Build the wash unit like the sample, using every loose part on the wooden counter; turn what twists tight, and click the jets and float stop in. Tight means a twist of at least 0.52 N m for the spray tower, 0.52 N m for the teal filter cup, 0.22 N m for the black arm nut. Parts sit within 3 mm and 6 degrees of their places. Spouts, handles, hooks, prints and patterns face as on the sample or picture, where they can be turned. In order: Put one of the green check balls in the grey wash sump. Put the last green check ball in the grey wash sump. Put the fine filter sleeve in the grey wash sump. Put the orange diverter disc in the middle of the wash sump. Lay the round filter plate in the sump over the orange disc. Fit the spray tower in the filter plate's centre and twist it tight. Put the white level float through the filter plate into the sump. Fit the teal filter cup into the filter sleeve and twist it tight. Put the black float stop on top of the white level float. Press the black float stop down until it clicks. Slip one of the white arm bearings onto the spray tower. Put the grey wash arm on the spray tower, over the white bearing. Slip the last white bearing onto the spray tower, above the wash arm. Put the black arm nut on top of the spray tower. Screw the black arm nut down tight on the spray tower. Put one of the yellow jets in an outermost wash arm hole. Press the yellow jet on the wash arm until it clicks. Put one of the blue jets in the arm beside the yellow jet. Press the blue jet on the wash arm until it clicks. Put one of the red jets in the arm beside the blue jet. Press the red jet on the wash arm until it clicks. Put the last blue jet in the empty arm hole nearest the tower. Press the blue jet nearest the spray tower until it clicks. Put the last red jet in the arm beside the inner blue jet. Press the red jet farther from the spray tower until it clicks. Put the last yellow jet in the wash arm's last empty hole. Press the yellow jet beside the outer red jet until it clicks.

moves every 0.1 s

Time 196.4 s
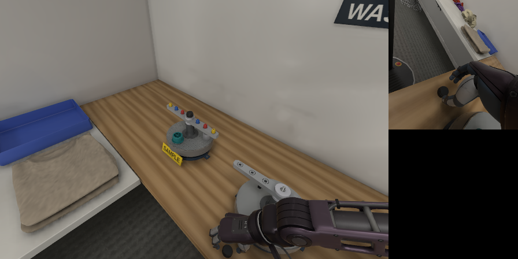C539 R521625285500600500404500529039t513514604i520565606m505566605r492534555l482533550e598551256

R499508500
R499515500
R499519500
R499516500t500505500i500494500m500495500
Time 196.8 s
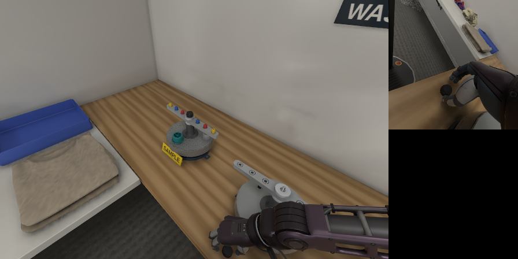C539 R521628285500600500404500529039t513514604i520565606m505566605r492534555l482533550e598555257

R499510500500499500500
Ri500494500m500495500
Rt500504500i500494500m500495500
Rt500504500i500494500m500495500
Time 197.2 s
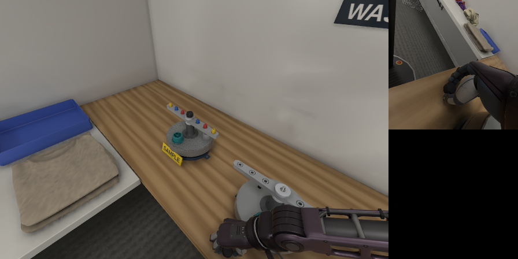C539 R521632285500600500404500528028t513518604i520558606m505560605r492534555l482533550e598557257

Rt500504500i500494500m500495500
Rt500499500i500498500m500494500
Rt500499500m500494500
Rt500502499i500497499m500499499
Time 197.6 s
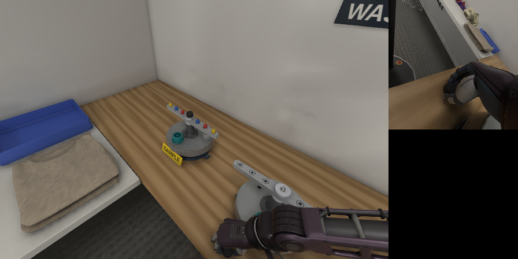C539 R521632285500600500404500528024t513518605i520555606m505554606r492534555l482533550e598557257

Rt500511498i499494499m500498499r500500499
Rt501517496i499492498m500496498r500500497l500500498
Rt501514497i499493498m500496498
R500492500t501514497i499492498m500494498
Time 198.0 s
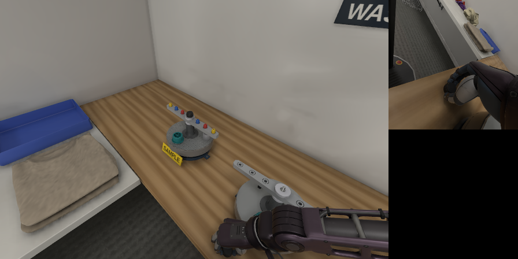C539 R521632285500600500404500528021t512521604i521554606m505555605r492533553l482533548e598557257

R501479501i498492497m500494497r500500498l501500498
R504464503t502514497r500500498
R510455507r500500498l501500498
R517452512500501499500t502515496r500500498l500500498
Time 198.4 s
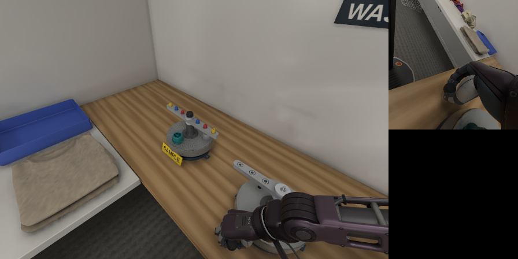C539 R524620287500600500404500528021t513520605i520553605m506554605r492533551l483533546e599547254

R523453517t502517495i499491497m499494498r500500498
R528456519500500500500t502519494i499490497m499493497r500500498l500500498
R531460521r500501498l500501499
R533462522l500501499e507495485
